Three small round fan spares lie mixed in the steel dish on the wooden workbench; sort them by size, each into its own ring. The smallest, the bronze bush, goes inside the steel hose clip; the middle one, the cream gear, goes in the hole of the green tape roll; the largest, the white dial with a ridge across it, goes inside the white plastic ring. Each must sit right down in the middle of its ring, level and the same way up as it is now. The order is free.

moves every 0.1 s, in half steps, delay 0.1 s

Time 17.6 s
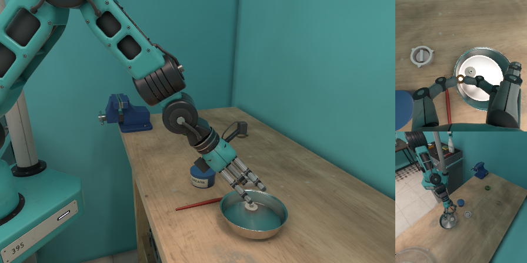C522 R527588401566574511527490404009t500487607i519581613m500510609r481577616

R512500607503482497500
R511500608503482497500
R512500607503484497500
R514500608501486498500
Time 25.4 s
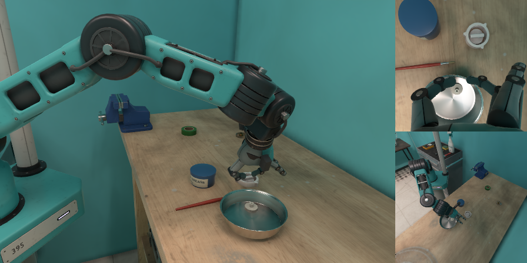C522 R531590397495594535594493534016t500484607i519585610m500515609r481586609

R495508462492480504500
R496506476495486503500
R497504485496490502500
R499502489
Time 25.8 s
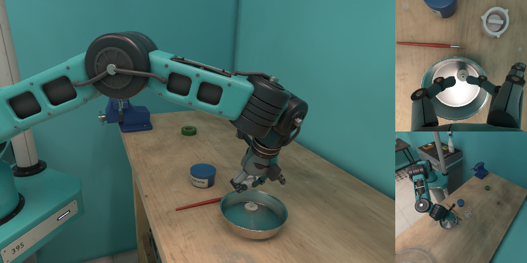C522 R530591390488595529588497547016t500484607i519585610m500515609r481586609

R498500496499498502500
hold
hold
hold
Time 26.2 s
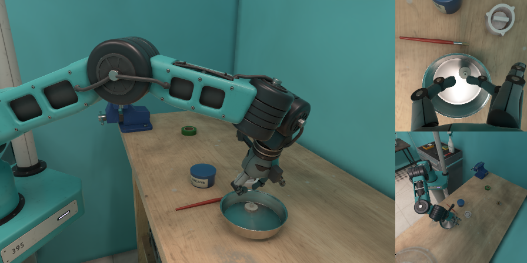C522 R530591389487595528587498549016t500484607i519585610m500515609r481586609

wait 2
R509512502
R515526504
R513536503
R507534501
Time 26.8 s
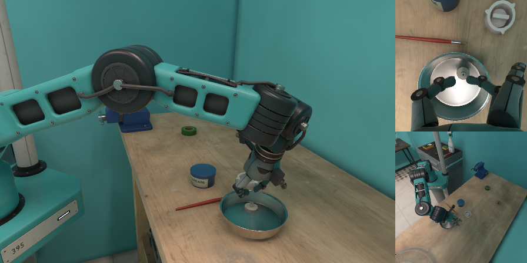C522 R532595389487595528587498549016t500484607i519585610m500515609r481586609

R503530500
R500522500
R502512501
R502506501
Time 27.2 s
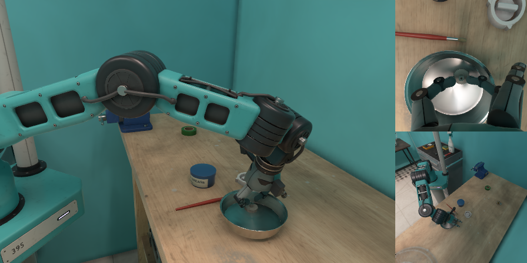C522 R532601389487595528587498548016t500484607i519585610m500515609r481586609

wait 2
R500500500
hold
Rt500502500m500498500
Rt500505500m500495500
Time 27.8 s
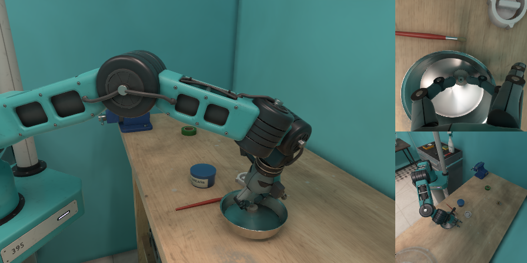C522 R533601389487595528587498548016t500484607i519585610m500514609r481586609

hold
Rt500504500m500495500
Rt500503500m500495500
Rt500503500m500495500
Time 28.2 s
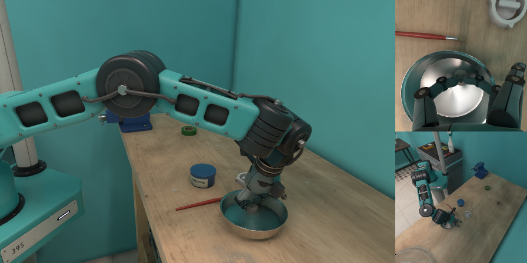C522 R533601389487595528587498548006t500489608i519585610m500509609r481586609

Rt500503500m500495500
Rt500500499i500501499m500497498r500499501
Rt500501498i500498502m500496497r500497503
Ri500496503r500495504
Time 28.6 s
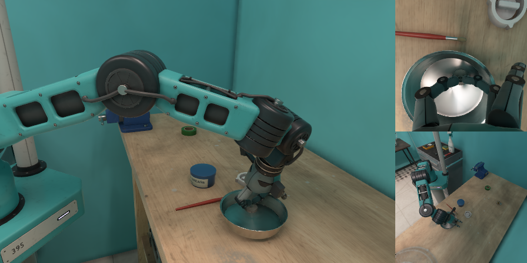C522 R533601389487595528587498549004t500489608i519585610m500507609r481585609

R500502500t500503499i500496504m500495498r500495504
Rt500504499i500496503r500495504
Ri500496503r500495504
R500498500t500503499i500498502r500494504
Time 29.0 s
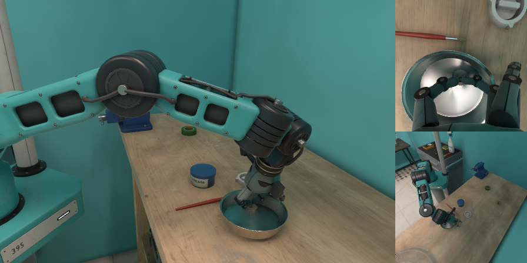C522 R533601389487595528587498549004t500489608i519578615m500507609r481580614

R500480500500500497500
R499458502501500493500
R497440510503504490500m500496498r500498501
R494440523509512486500i500501499r500500501
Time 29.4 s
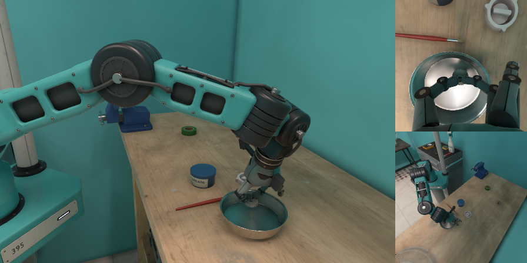C522 R532593390491595529588493547004t500489608i519579615m500507610r481575617

R487458544511520483500r500501500
R480480561514526480500r500501499
R474494578511526475500i500499500r500504497
R470498589506522471500
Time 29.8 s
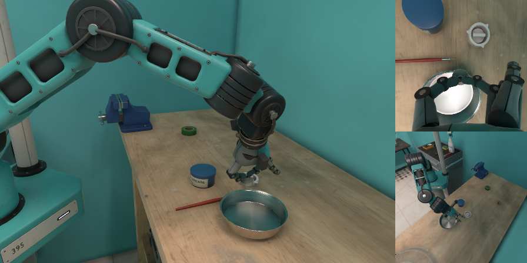C522 R529588403511592537592477531004t500489608i519579615m500507610r481574618

R466500600500516472500i500498501
R465500604497512472500
R464500605496508476500
R465500604498504480500
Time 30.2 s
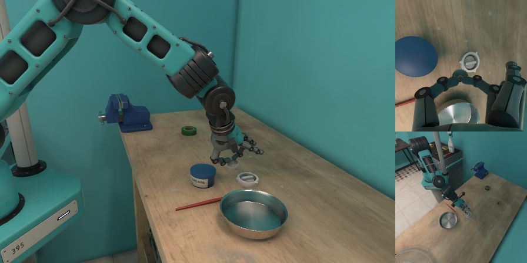C522 R522588424532588534588459523004t500489608i519577615m500507610r481578615

R467500605499502486500
R467500605501500490500
R467500605504500493500
R465500604505502497500
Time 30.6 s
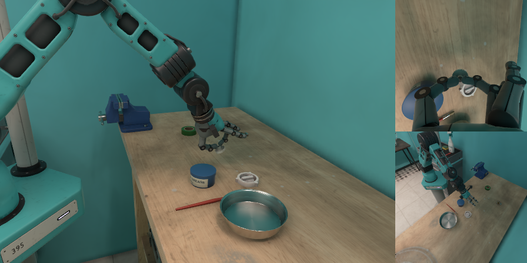C522 R515588447540585535585451522004t500489608i519577615m500507610r481578615

R464500605506502499500
R467502605506502502500
R467502605508504506500
R467502605509506511500
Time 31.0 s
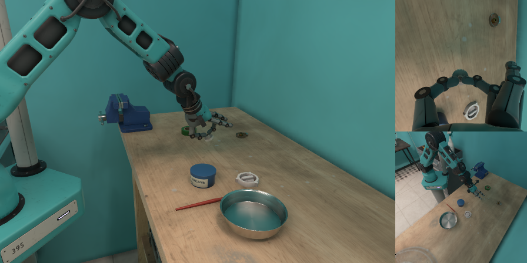C522 R509588466540584537585451518004t500489608i519577615m500507610r481578615

R465506604510508519500
R467508602508510525500
R468510598506512531500
R470510595503512534500
